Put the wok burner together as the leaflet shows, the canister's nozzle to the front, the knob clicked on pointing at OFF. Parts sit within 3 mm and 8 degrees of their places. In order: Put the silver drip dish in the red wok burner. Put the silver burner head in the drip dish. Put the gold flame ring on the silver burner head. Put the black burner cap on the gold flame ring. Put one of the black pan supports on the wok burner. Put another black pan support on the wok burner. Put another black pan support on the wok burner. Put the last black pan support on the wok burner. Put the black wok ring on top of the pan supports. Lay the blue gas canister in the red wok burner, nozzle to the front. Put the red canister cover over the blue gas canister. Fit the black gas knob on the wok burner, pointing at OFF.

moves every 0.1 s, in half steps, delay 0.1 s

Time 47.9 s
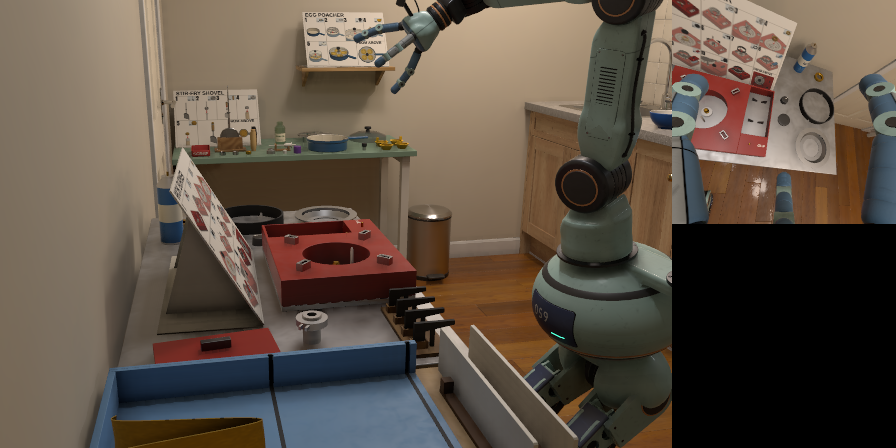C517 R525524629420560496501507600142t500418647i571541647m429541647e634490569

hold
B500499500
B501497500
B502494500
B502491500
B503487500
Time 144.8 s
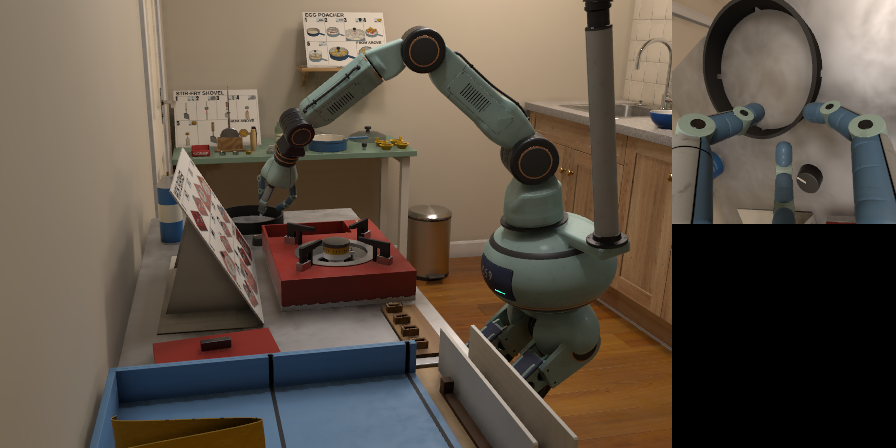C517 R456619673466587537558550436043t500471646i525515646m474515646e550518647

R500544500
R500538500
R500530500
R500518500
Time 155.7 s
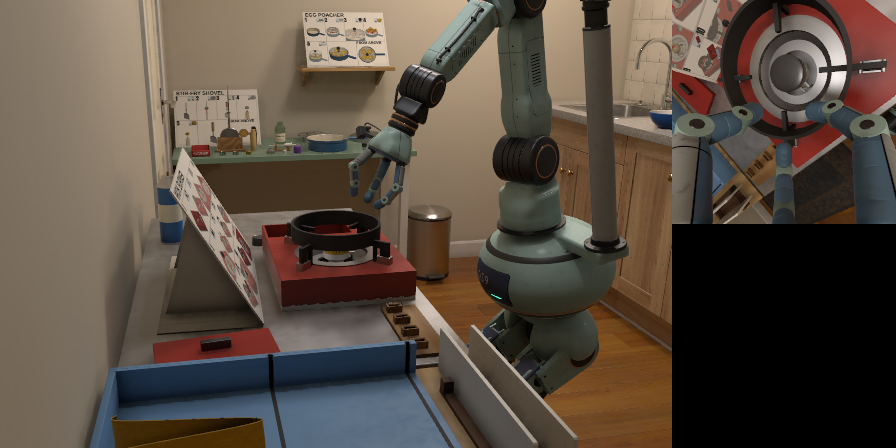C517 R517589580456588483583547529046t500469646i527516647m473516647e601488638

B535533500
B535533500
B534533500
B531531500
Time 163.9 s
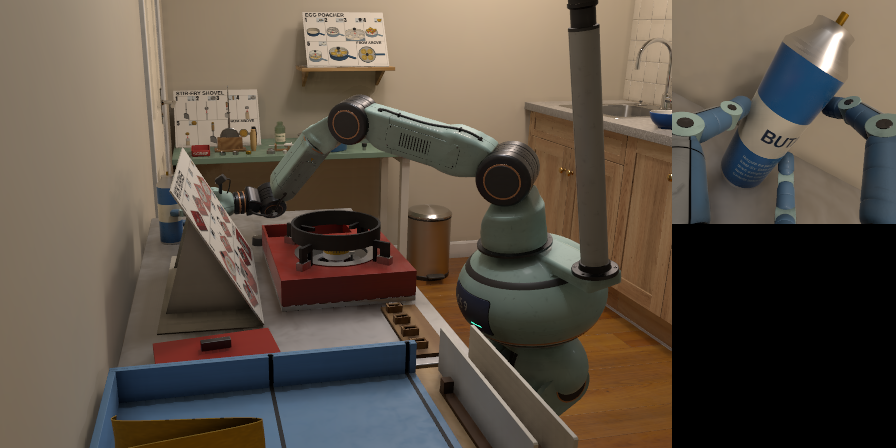C517 R398616654405500468468500595072t500459647i538526647m462526647e512558640

Ri492484498m508485498
Rm507484498
Rm507484498
Ri493484498
hold
R499498498
R499484498
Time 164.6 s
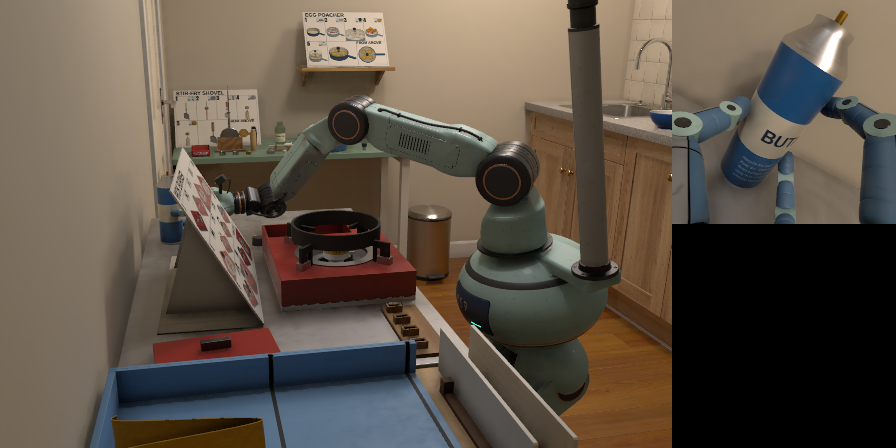C517 R398616654405500468468500595071t500458647i537524647m463524647e512558640

R502466499
R505442503508500499500
R512430505522498497500
R523430505538496494500
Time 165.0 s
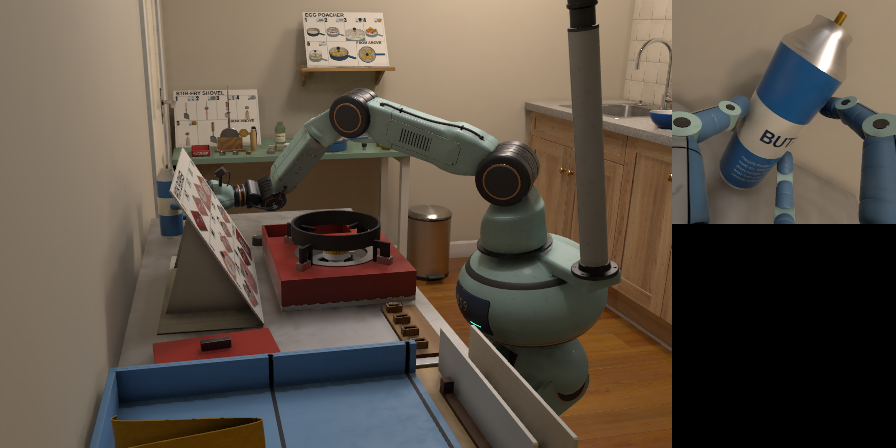C517 R398609654405502468468497595071t500457647i537524647m462523647e513552639

R533444506550496492500
R542458507556494490500
R549472507556490490500
R556482509556486490500
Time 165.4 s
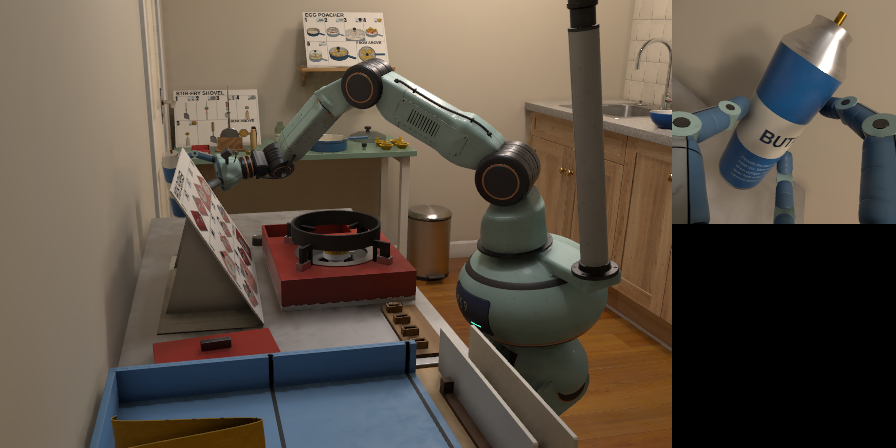C517 R405597656407517468464467587071t500457647i537524647m462523647e521534637

R561492507555484488500
R563496505553482489500
R564496502553480489500
R563496498551478488500
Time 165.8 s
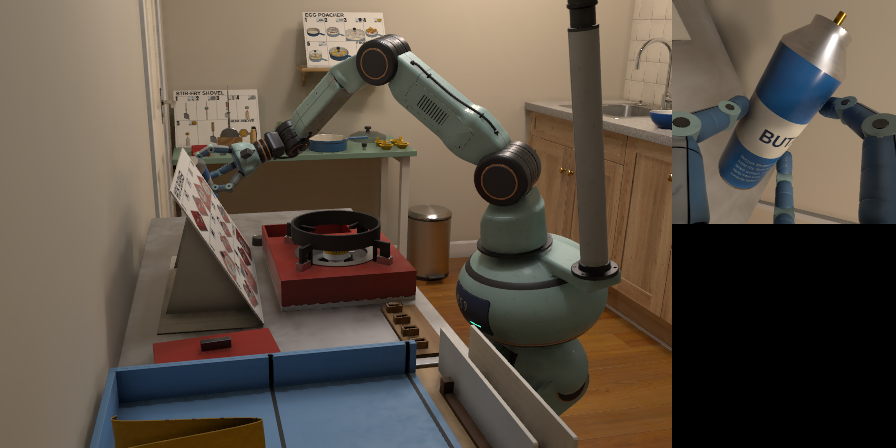C517 R419596657412537470452437562071t500456647i537523647m462522647e529522634

R562496497551476488500
R561496495551472488500
R560498491548470486500
R561498488548468486500
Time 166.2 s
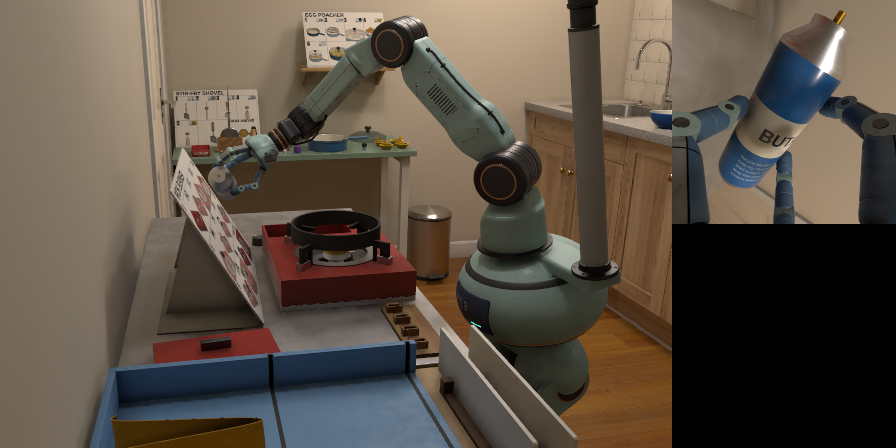C517 R432596657421555473439424524071t500456647i537523647m462522647e537512629

R562496484546466485500
R560496478544464486500
R559498474543462484500
R555498469541462483500
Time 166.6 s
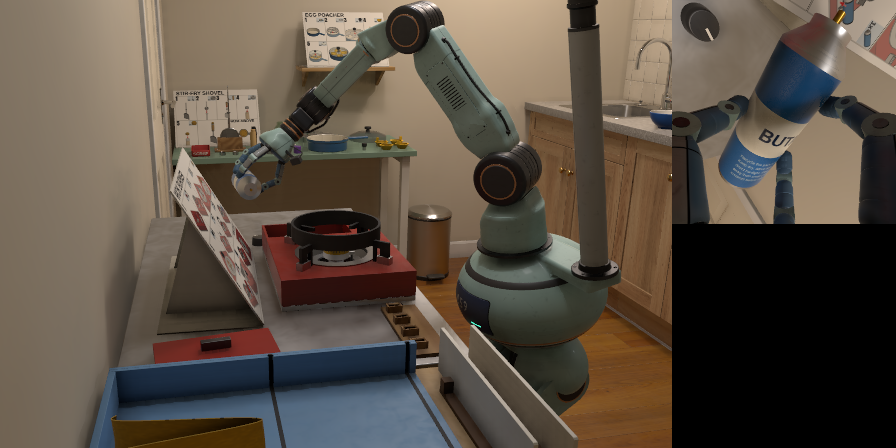C517 R446595654433570477432429482071t500456647i537523647m462522647e545504623

R552498466539460483500
R549498463537458484500
R548498459534456481500
R545498458531454479500
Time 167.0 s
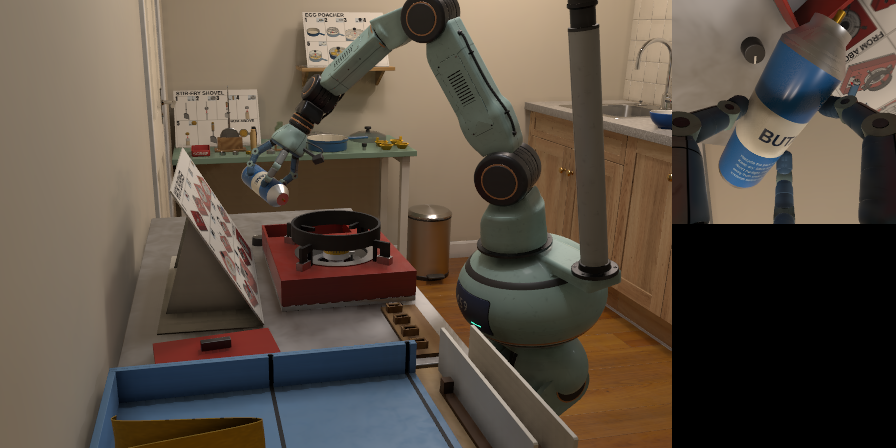C517 R459596647447583483437448442071t500456647i537522647m463522647e552499615

R545500456529454480500
R541498453527454481500
R541498451525452479500
R540498449524450477500
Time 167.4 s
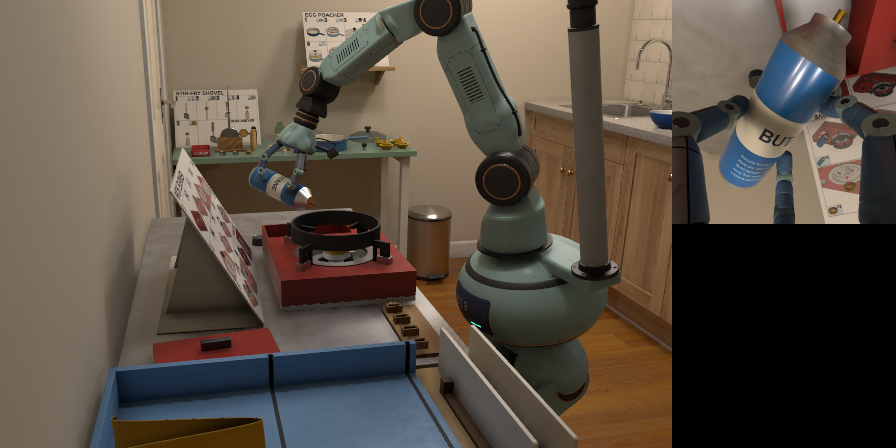C517 R468596640463592487453470417071t500456647i537523647m463522647e557496609

R538498448522448478500
R536504448518448477500
R533512453515450476500
R527528460513452477500
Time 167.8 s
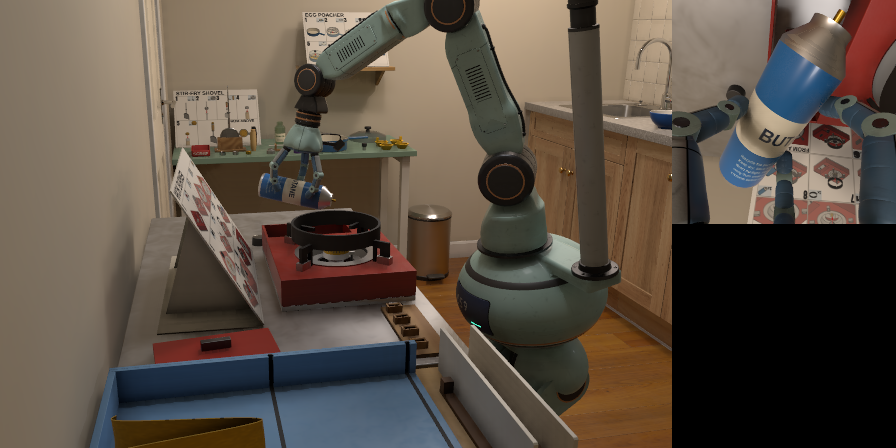C517 R478596628484598495490493401071t500456647i537523647m463522647e560494604

R517542469510456478500
R509546482504472486500
R504540492502488493500
R501520497
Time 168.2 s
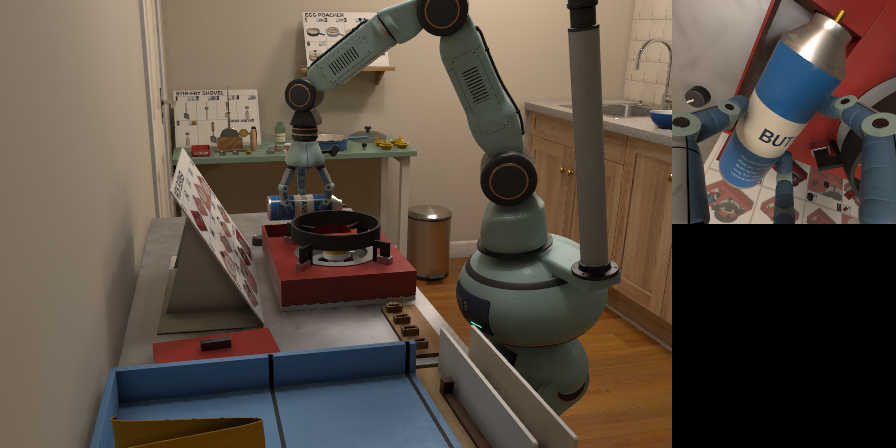C517 R483605621499600500520500402071t500456647i537523647m463522647e555496603

hold
hold
hold
hold
R501510502499500503500
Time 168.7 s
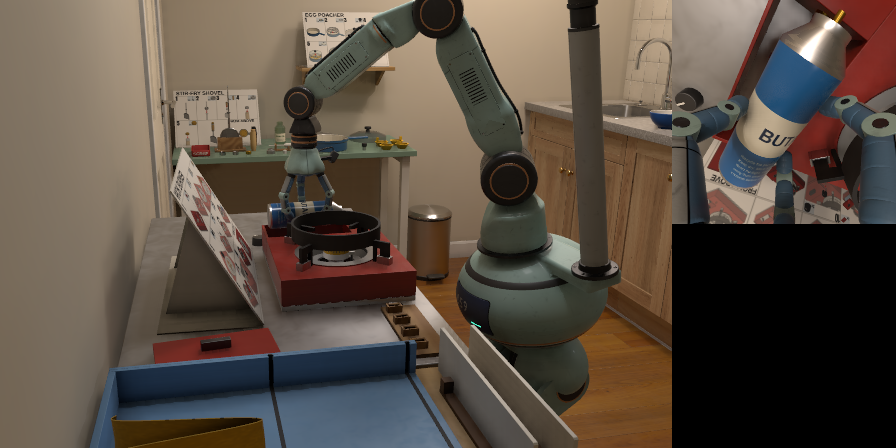C517 R483607621500600500522500402071t500456647i537523647m463522647e553497603

R501522504
R501530504501500502500
R500532500
R500532500
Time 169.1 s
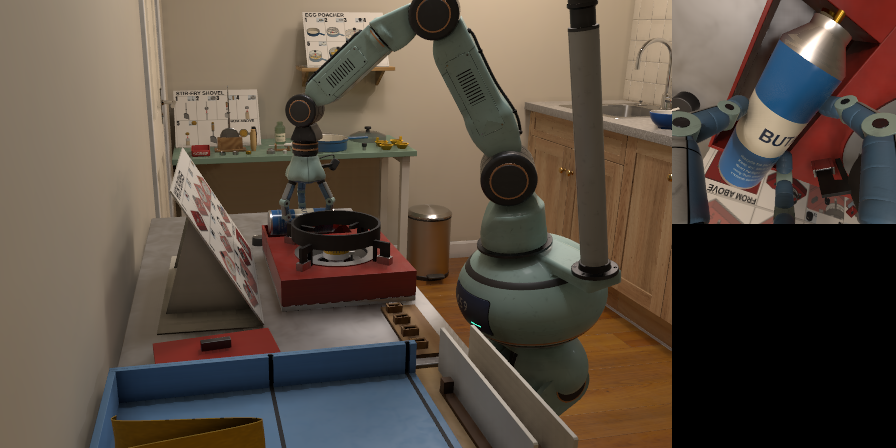C517 R483612622499600500522500402071t500456647i537523647m463522647e552498604

R500530500
R500526500
R500522500
R502516499
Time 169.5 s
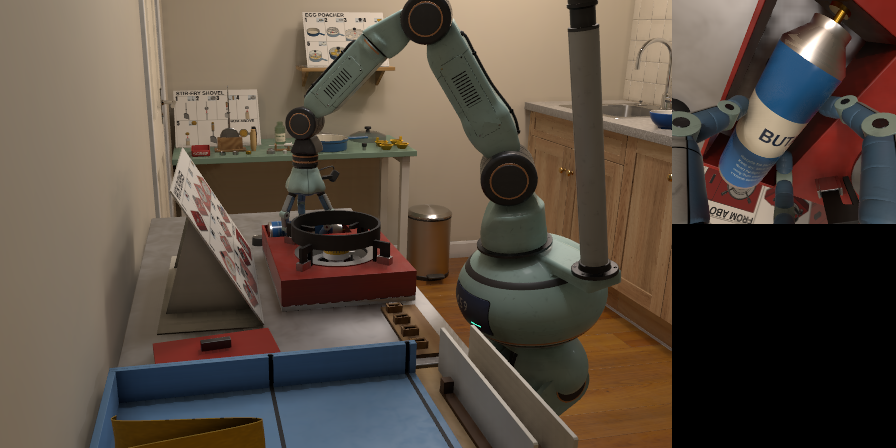C517 R483619622499600500522500402071t500456647i537523647m463522647e548500605

R502512499
R500506500
hold
hold
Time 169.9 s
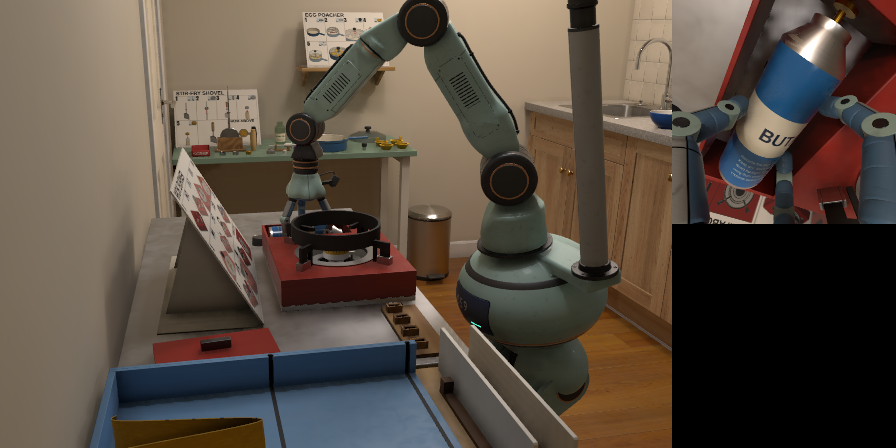C517 R483622621499600500522500402071t500456647i537523647m463522647e546501605

hold
R500500500t500511499i499499500m501499500
R501500502t500499500i499500500m500500501
Rt500498500i502501500m498500500
Rt500496500i503500500m497500500
Rt500497500
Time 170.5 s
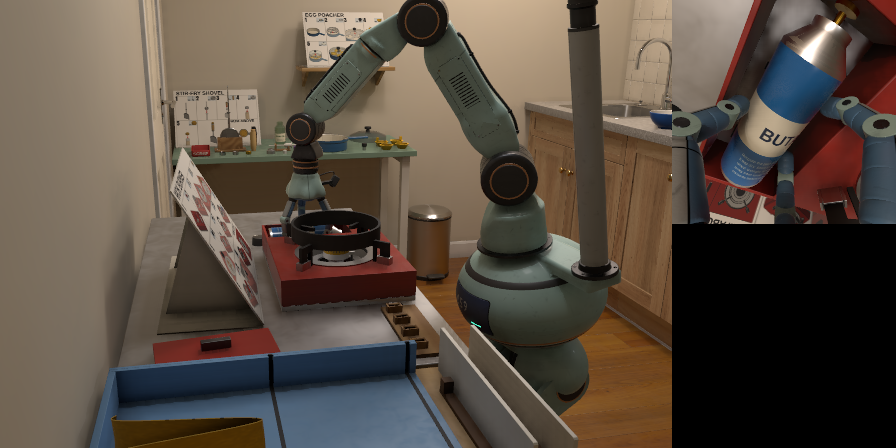C517 R483622622499600500522500402074t500455647i537525648m462524648e546501605

hold
Ri502500500
Rt500497500i503500500
Rm498499500
Rm498499499
Rt500496500i503500500
hold
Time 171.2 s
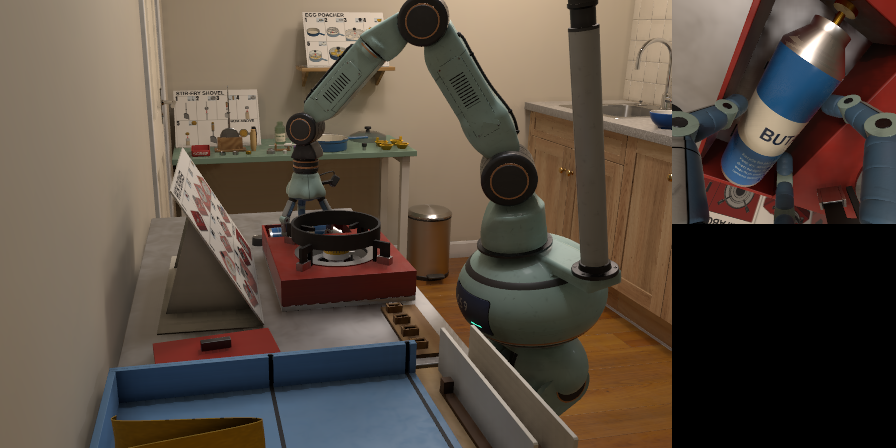C517 R483622622499600500522500402078t500454647i540525648m459524647e546501605

hold
R499484503t500511500i491493499m510493500
R499466503t500512500i490493499m510494500
R500444500t500512500i489493499m510494500
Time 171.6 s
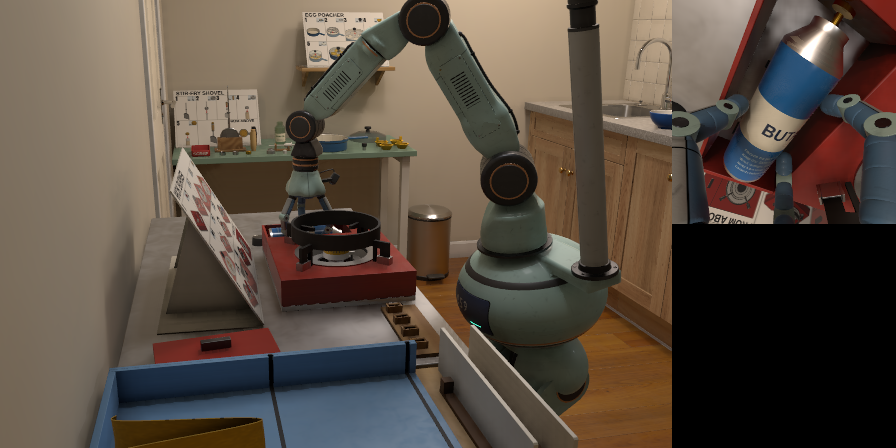C517 R483619622499600500522500402069t500458647i537522647m463522647e547501605

R499424496t500513500i489493500m511494500
R498410486t500513500i489494500m511494500
R493408473499498503500t500506500i491495500m510494500
R485424442t500504500m505497500
